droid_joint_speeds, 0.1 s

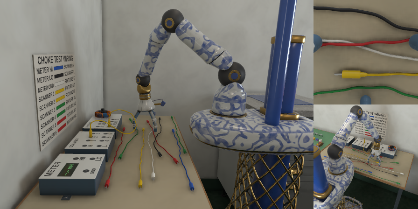R joints 6 45 -24 112 23 34 -107, 411 -191 832, -13 -1 -99, 48 87 -7, 120, tips 0 -68 146, 58 34 147, -59 34 147. Torso joints 569. Base. Camera 413 1010 1210, -3 -98 -21, -100 3 3

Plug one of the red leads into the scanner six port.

[-0.05, 0.19, -0.08, -0.48, 0.01, 0.34, 0.10, 0.16, 0.000, 0.000, 0.000, 0.000, 0.000, 0.000, 0.000, 0.000, 0.000, 0.011, 0.000, 0.000, 0.00]
